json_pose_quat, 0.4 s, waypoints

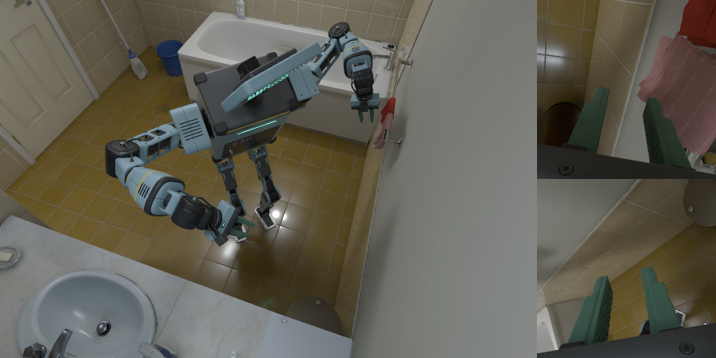R 572 -218 1180, 21 68 -70, 41 -71 -57, 28. L 262 487 1071, 23 23 -95, 66 68 32, 33. Camera 970 -344 2039, -51 25 -82, 44 90 0
{"right": {"position": [0.572, -0.218, 1.180], "rotation": [0.343, -0.909, -0.158, -0.175], "gripper": 0.028}, "left": {"position": [0.262, 0.487, 1.071], "rotation": [0.063, 0.374, 0.913, 0.149], "gripper": 0.033}}

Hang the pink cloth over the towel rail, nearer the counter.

{"right": {"rotation": [0.344, -0.909, -0.159, -0.175]}, "left": {"position": [0.255, 0.448, 1.132], "rotation": [0.063, 0.374, 0.914, 0.146]}}
